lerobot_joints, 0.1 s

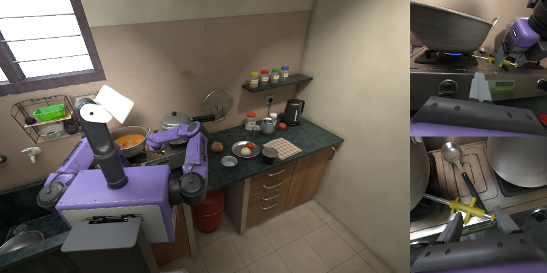R joints 105 10 58 81 59 60 49, 635 1 169, 55 6 -83, 27 -96 11, 71. L joints 111 -6 29 117 -15 118 120, 516 88 156, 98 11 -14, 11 -99 0, 0. Torso joints 818. Base. Camera -432 -299 974, 83 -1 -55, -4 -100 -5
{"right_j1.pos": 105.4, "right_j2.pos": 9.8, "right_j3.pos": 58.2, "right_j4.pos": 81.3, "right_j5.pos": 58.8, "right_j6.pos": 59.6, "right_j7.pos": 49.0, "right_grip.pos": 75, "left_j1.pos": 110.9, "left_j2.pos": -6.3, "left_j3.pos": 28.8, "left_j4.pos": 117.1, "left_j5.pos": -15.4, "left_j6.pos": 117.7, "left_j7.pos": 119.7, "left_grip.pos": 0, "t1.pos": 818.4, "forward.pos": 0.0, "left.pos": 0.0, "turn_left.pos": 0.0}

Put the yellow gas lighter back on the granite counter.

{"right_j1.pos": 108.5, "right_j2.pos": 12.1, "right_j3.pos": 57.2, "right_j4.pos": 82.5, "right_j5.pos": 61.8, "right_j6.pos": 62.1, "right_j7.pos": 41.5, "right_grip.pos": 71, "left_j1.pos": 110.9, "left_j2.pos": -6.3, "left_j3.pos": 28.9, "left_j4.pos": 117.1, "left_j5.pos": -15.3, "left_j6.pos": 117.7, "left_j7.pos": 119.7, "left_grip.pos": 0, "t1.pos": 818.4, "forward.pos": 0.0, "left.pos": 0.0, "turn_left.pos": 0.0}
